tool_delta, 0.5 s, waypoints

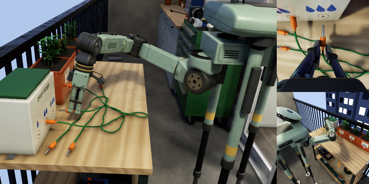R -206 472 870, -21 97 -13, -2 13 99, 13. Base. Camera 539, 3 41 91, 100 -7 0

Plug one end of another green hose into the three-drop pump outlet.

R502500503500501500487 B500500500
